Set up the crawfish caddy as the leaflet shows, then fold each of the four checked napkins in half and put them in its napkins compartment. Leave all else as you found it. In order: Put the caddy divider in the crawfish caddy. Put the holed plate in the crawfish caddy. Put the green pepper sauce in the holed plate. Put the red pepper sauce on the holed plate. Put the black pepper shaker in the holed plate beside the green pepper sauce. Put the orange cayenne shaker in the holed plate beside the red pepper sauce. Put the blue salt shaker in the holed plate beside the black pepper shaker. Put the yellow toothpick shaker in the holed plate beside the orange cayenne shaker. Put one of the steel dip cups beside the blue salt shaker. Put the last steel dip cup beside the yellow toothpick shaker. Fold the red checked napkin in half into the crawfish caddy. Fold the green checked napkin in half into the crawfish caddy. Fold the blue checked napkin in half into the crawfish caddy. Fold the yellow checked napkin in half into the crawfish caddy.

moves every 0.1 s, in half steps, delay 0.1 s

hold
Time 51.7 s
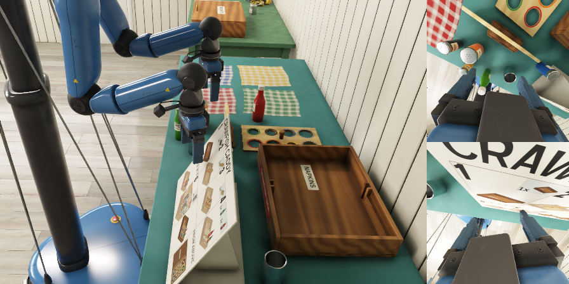C535 R489662464500600500536500407094e414628479 L500655544500600500536500407094e427619565

R497498492501502497500
R493496479501504491500
R491496480503504490500
R494498489
hold
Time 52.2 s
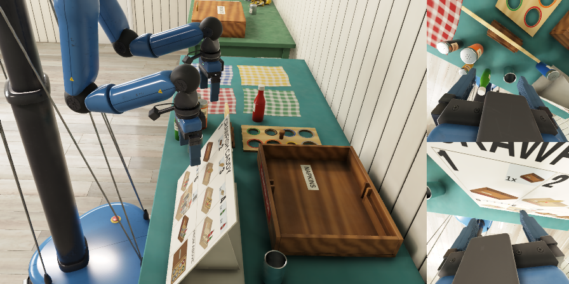C535 R488661461505600502534500406094e412627480 L501655544500600500536500407094e427619565

hold
hold
hold
hold
R499500498
R499500485500506500500
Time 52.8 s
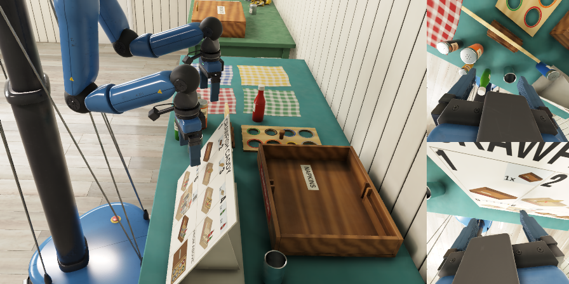C535 R488661461505600501534500406094e412627480 L501655544500600500536500407094e427619565

R502498470498514501500
R502496453498520501500
R501496438500524500500
R499494426501524496500
R497490420501524491500
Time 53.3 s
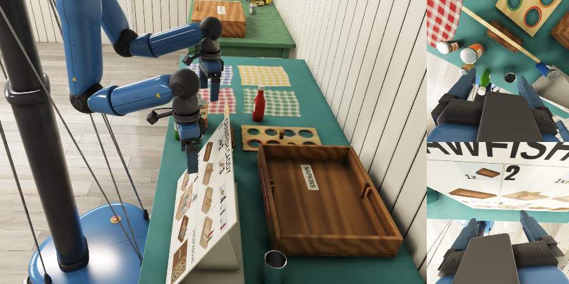C535 R488661451505600500520499402094e416628481 L501655544500600500536500407094e427619565

R492486420500522489500
R489484421500520489500
R483484423499516485500
R477480425498510482500
R471476430499506479500
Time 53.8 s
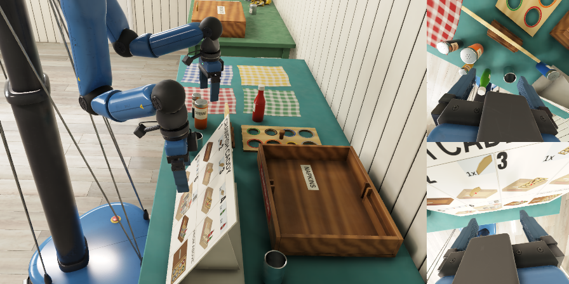C535 R486657429516599500500500400094e422629480 L501655544500600500536500407094e427619565

R466474434499504479500
R464472434499504479500
R464472434499504479500
R464474434497502480500
R465474438497502480500
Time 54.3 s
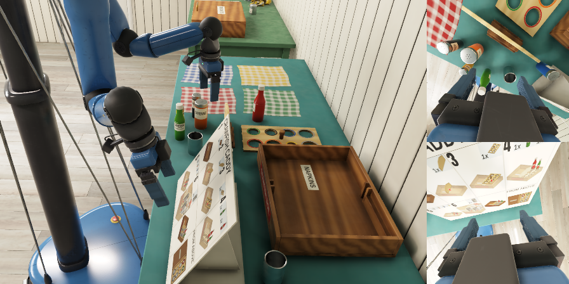C535 R476650410536593499496500400094e426629477 L500655544500600500536500407094e427619565

R471478449498502484500
R480484463500502487500
R489492483
hold
hold
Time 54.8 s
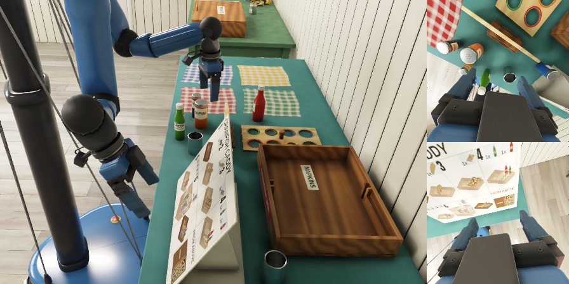C535 R469645397549587497495500400094e427628470 L500655544500600500536500407094e427619565

hold
R508506516499500504500 L491502516
R519516534500500511500 L479504537
R527524552500498519500 L470508558
R535528568502496523500 L462512573
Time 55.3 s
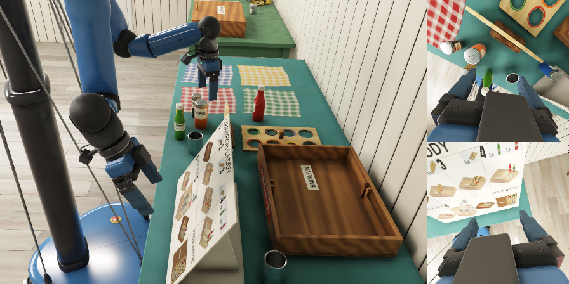C535 R471647401545589497494499400094e427629473 L498656548500600500536500407094e424620567

R538530576501496525500 L459514581
R537530574501498525500 L459514581
R536530572502496523500 L458512579
R535530573502496523500 L458512577
R528526579501496521500 L457512575
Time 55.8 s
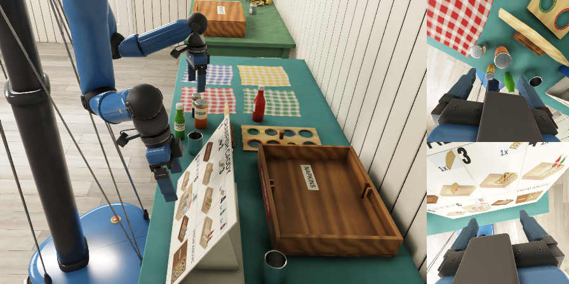C535 R482655421523597499498499400094e423629480 L487659569500600499536499407094e411625575

R522520584502496516500 L458512577
R514516586503496514500 L456510578500496500500
R508512588502496512500 L453508576500494500500
R505510590501500508500 L452506575503492501500
R503508590500504506500 L450504573503490501500
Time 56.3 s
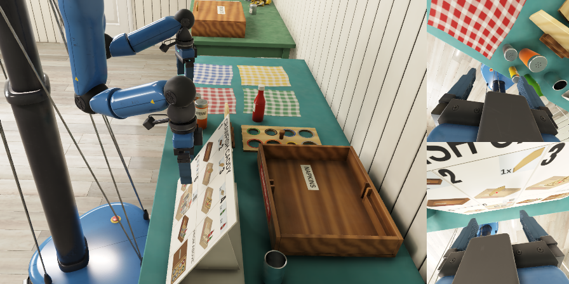C535 R487661444506600499501499400094e418628481 L475662591500600499538499408094e400628579

R498508590502506506500 L450502573500488500500
R498506590503510503500 L450502573500488500500
R496504591503512501500 L450504573503490501500
R496504591503512501500 L450504573503490501500
R501504591503512501500 L450502573503488501500
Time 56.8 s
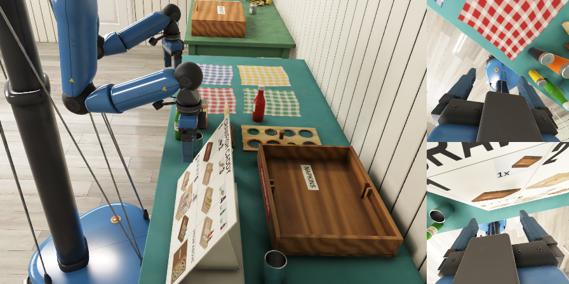C535 R487663470502600498494499400094e410627478 L461663612500600499548499412094e392628579

R503504592503512503500 L451502575503488501500
R513502589503514503500 L451504575500490500500
R523500587503514501500 L451504575500490500500
R533500586504514499500 L451502575503488501500
R537500580504512499500 L454502572503488501500
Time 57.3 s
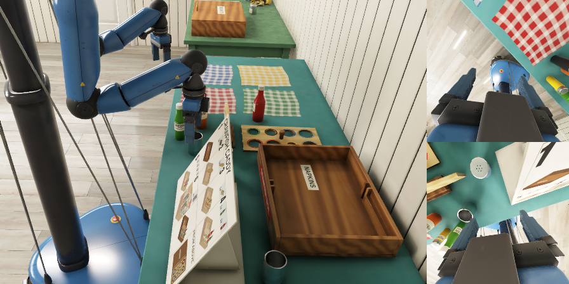C535 R490664494500600498482498402094e417628474 L447664632501600499556499417094e391629580

R532498565503510501500 L462502558501492502500
R523498547503508501500 L473502542501494502500
R513498523 L485500522
hold
R500500500
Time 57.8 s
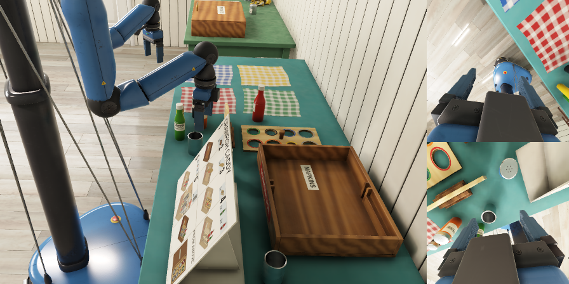C535 R497664510500600499474499404094e428629477 L438665646500600499562500422094e392628584

R500500500
hold
B505499506
B512496516
B520494526
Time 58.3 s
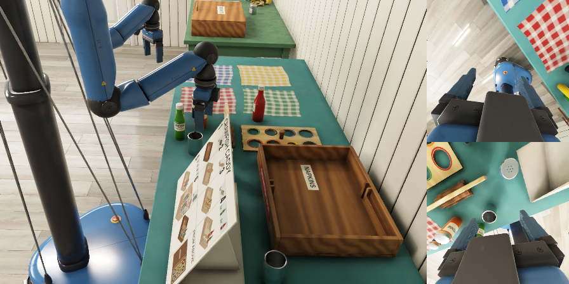C535 R497664511500600500474500403094e429629478 L437665646500600500563500422094e392628584

B527492533
B532491538
B533490541
B532491541
B528492537
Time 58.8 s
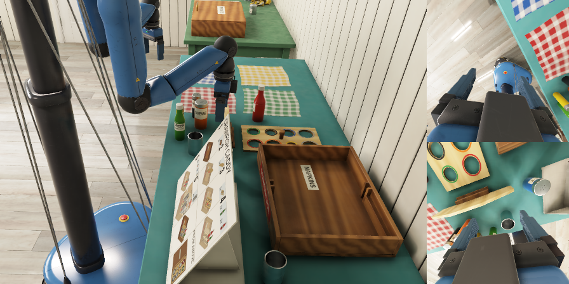C535 R514664527500600500487500401094e450629485 L436665654500600500573500431094e400628586

B523494530
B516495521
B508498511
hold
hold
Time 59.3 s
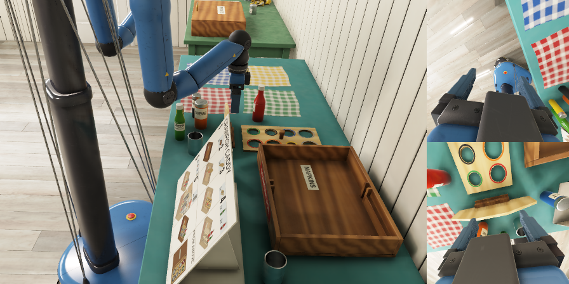C535 R524664541499600500497500400094e464629493 L434665659500600500579500439094e404628588

hold
hold
L502500502
hold
hold
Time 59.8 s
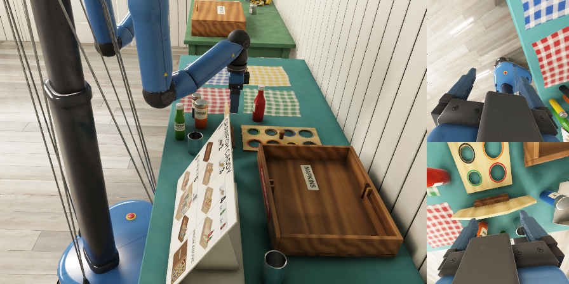C535 R523664541500600500497500400094e464629493 L433665659500600500579500439094e404628588

hold
hold
R513498487500506500500
R529500471500514500500
R546500457500522500500
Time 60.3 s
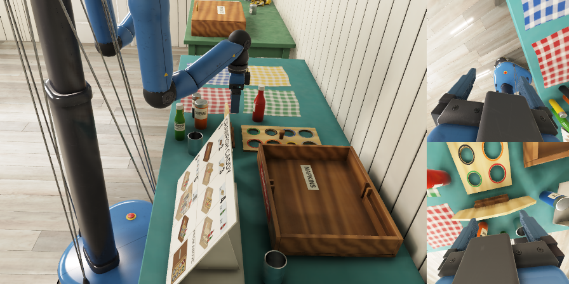C535 R524664540500600500495500400094e464629493 L433665659500600500579500439094e404628588

R556500446500528500500
R560500439500530500500
R562498437500530498500
R562498437498530498500
R562498439498530500500
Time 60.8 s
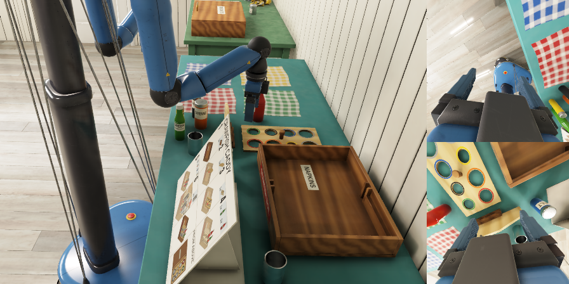C535 R540664525500600501470501405094e469628494 L434665659500600500579500439094e404628588

R562498441498530500500
R562498439498528498500
R560498437500528498500
R555500436500530498500
R549500430498530498500
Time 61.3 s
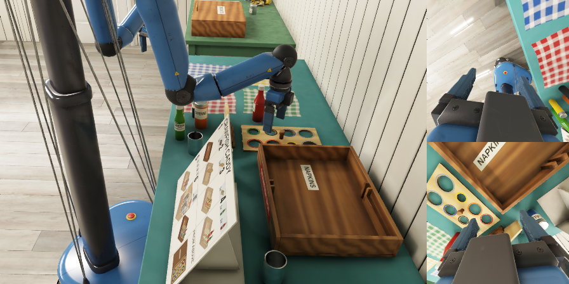C535 R557664508500600501444500417094e481627495 L434665659500600500579500439094e404628588

R542500427498530500500
R536500424500528500500
R532500420500528498500
R529500418500528498500
R527500419498528500500
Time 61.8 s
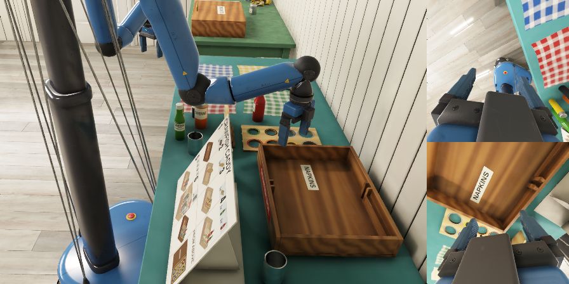C535 R568664487500600500423500436094e491624490 L434665659500600500579500439094e404628588

R527500419498528500500
R528502421500528500500
R528502421500528500500
R529500418498528498500
R529500418498528498500
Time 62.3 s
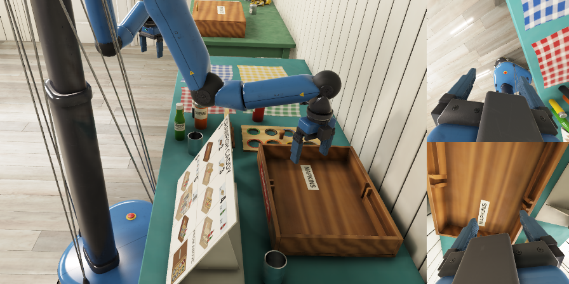C535 R576665464500600501409500460094e500620482 L434665659500600500579500439094e404628588

R528500423500528500500
R521500437500522500500
R515500454498516498500
R508498477
R501498494500502500500
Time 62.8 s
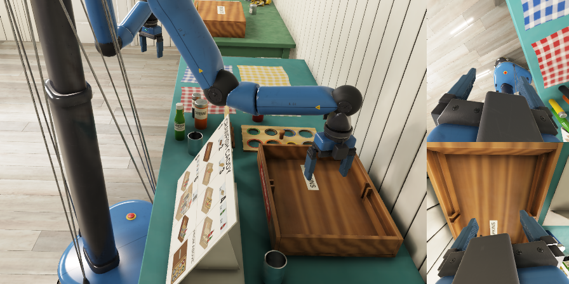C535 R583665445500600500402500482094e508614474 L434665659500600500579500439094e404628588

hold
hold
R496500517
R490500535500502500500
R482500554
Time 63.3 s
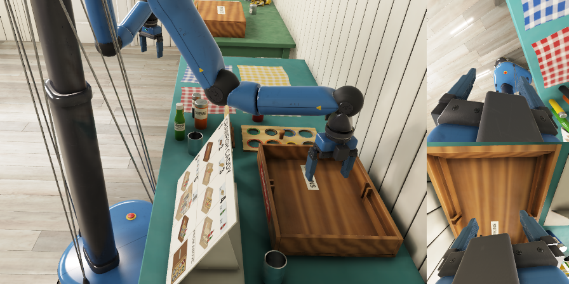C535 R583665445500600500402500483094e508614474 L434665659500600500579500439094e404628588

R477498569500502500500
R474500577500504500500
R476500575500504500500
R476500573500504500500
R476500573500504500500
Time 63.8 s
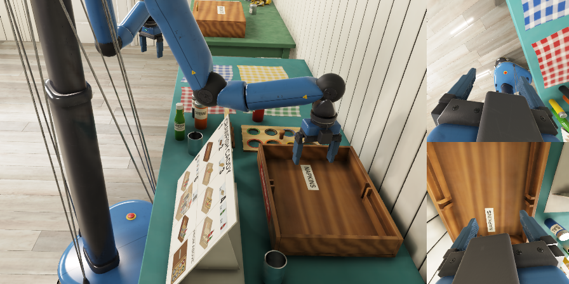C535 R577665464500600500401500486094e500620482 L434665659500600500579500439094e404628588

R476502575
R476502575502504500500
R476500573
R477500571500504502500
R482500558
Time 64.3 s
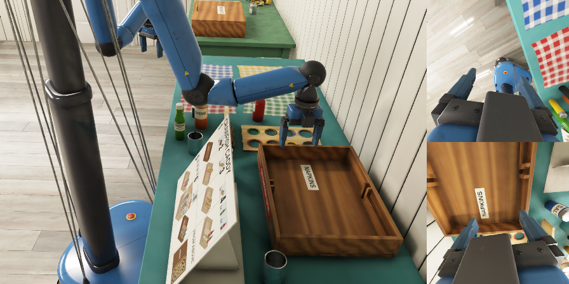C535 R570665485501600500401501489094e492624490 L434665659500600500579500439094e404628588

R486500540
R492500519
R499500506
hold
hold
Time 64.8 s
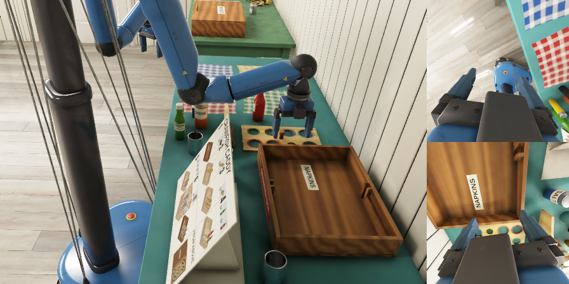C535 R567665494500600499400500491094e489625492 L434665659500600500579500439094e404628588

R487500511500502500500
R475502527
R460504543500502500500
R449504554
R446504558502502500500
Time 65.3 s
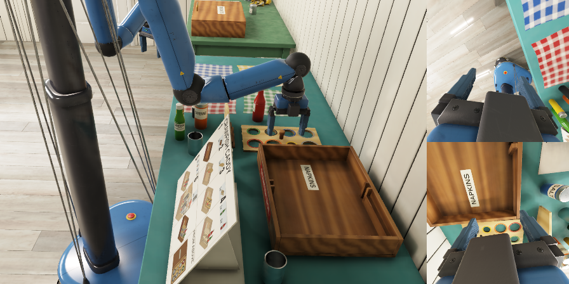C535 R562666500500600499400500492094e485626493 L434665659500600500579500439094e404628588

R446506558502504500500
R446506556
R448506556500502500500
R448506558500504500500
R446504558
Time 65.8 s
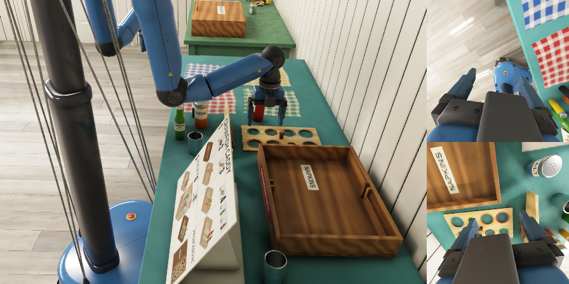C535 R547667516501600500400501495094e472628494 L434665659500600500579500439094e404628588

R446504558502502502500
R448506558502504502500
R446506558
R448504558502502500500
R448506558502504500500
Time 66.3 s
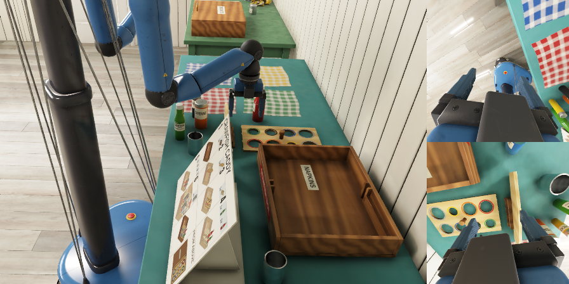C535 R532669533500600500400500498094e465629493 L434665659500600500579500439094e404628588

R450506556
R459504547
R469502533500502502500
R484500516
R496500504
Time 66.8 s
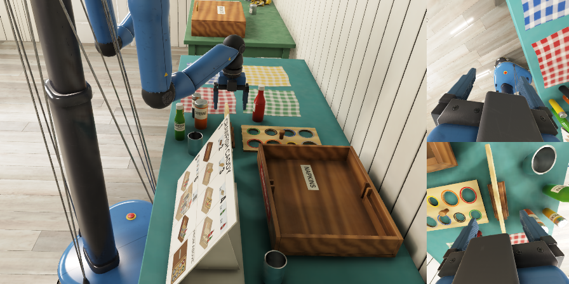C535 R520670546500600500400500500094e463629492 L434665659500600500579500439094e404628588

hold
hold
R500508500500500500460
R500520502500500500460
R500530502500498500460
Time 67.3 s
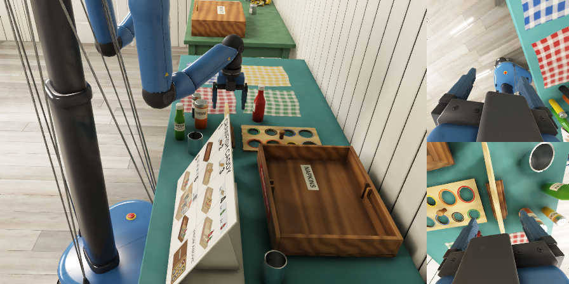C535 R519671547500600500400500500094e463629492 L434665659500600500579500439094e404628588

R500536502502498500460
R500540502502500500469
R500542500
R500542500
R500540500
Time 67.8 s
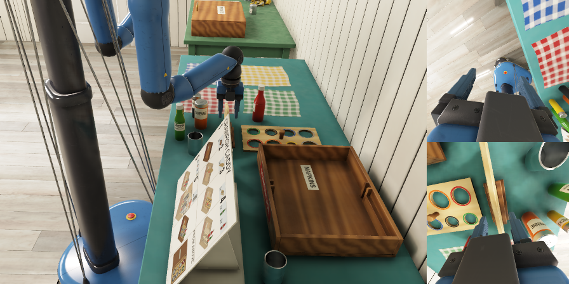C535 R519681548500600501400500500041e462629492 L434665659500600500579500439094e404628588

R500532500
R500522500
R500510500
hold
hold
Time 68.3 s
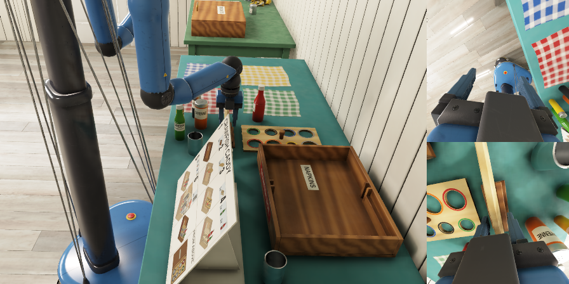C535 R519689548500600501400500500040e462629491 L434665659500600500579500439094e404628588

R500500500500500498460
hold
hold
hold
hold
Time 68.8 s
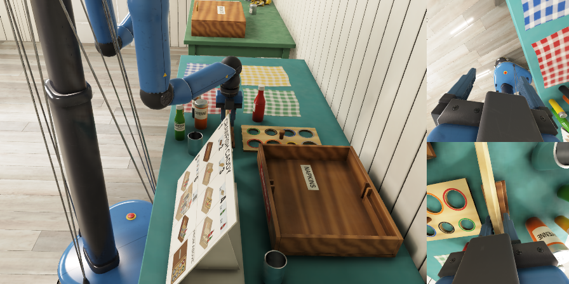C535 R519689548501600501400501500017e462629491 L434665659500600500579500439094e404628588

hold
hold
hold
R500490500
R500482500
R500472500
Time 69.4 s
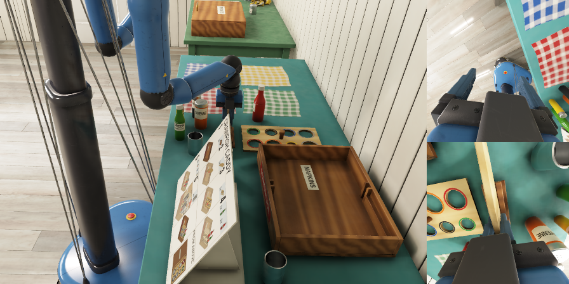C535 R519688548501600501400501500014e462629491 L434665659500600500579500439094e404628588

R500464500
R500460500
R500462500
R500470500
R500480500
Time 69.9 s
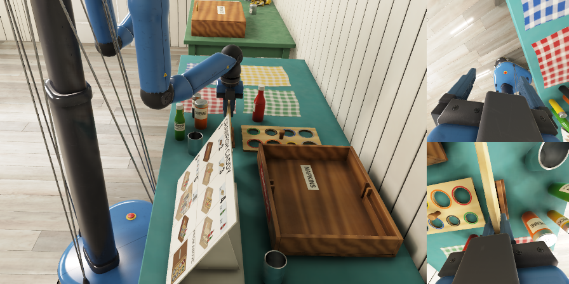C535 R519678548501600501400501500014e462629491 L434665659500600500579500439094e404628588

R500490500
hold
R500498498
hold
R500496500
R500480500
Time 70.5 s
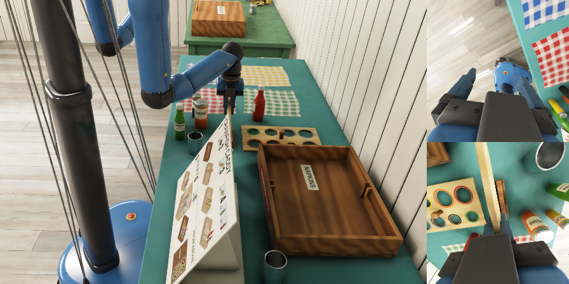C535 R519676548501600501400501500014e463629492 L434665659500600500579500439094e404628588

R502464496500498502500
R514464482500488502500
R531470469498478500500
R538476460498474500500
R542482457500472500500
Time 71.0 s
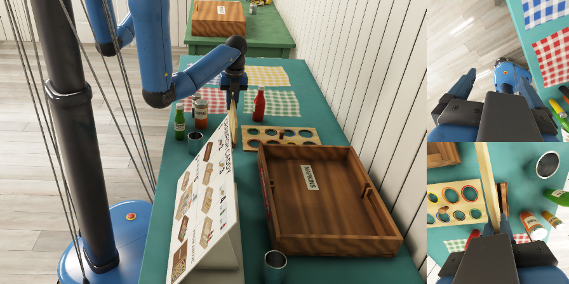C535 R523669544500600500400500491014e464629493 L434665659500600500579500439094e404628588

R542484457500470500500
R542484457500470498500
R543488455500472498500
R545492453498472500500
R545496451498470500500
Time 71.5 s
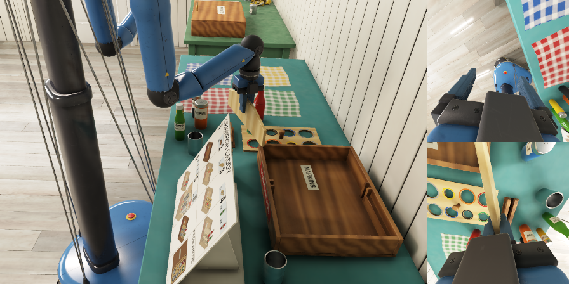C535 R535665532500600501407500463014e467628494 L434665659500600500579500439094e404628588

R545498449500470500500
R545498451500472498500
R545498451500472498500
R545498449500470500500
R545498449498470500500
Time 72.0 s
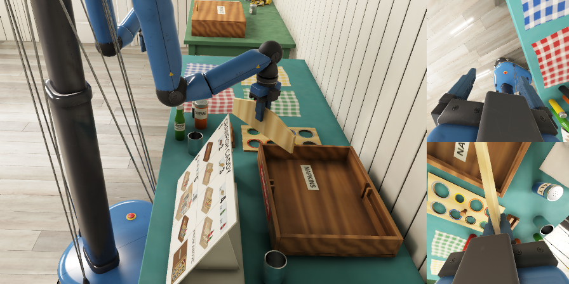C535 R547664518500600501421501439014e474628495 L434665659500600500579500439094e404628588

R545498451498472498500
R543498451500472500500
R545498451500472500500
R545496451500472498500
R545498449500470500500
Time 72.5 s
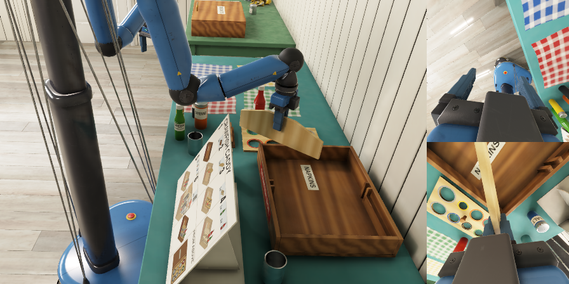C535 R560664504499600501442500419014e484626494 L434665659500600500579500439094e404628588

R544498445500470500500
R543498437498472498500
R543500431498472498500
R542500427500472500500
R540500425500472500500
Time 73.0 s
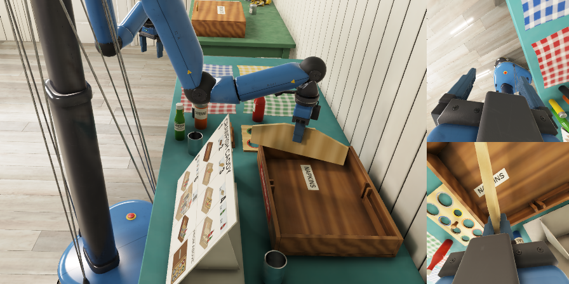C535 R572664487499600501467500406014e495623490 L434665659500600500579500439094e404628588

R540500425500474500500
R540502427500474498500
R539502429500472498500
R535506434498474500500
R524520457498486500500
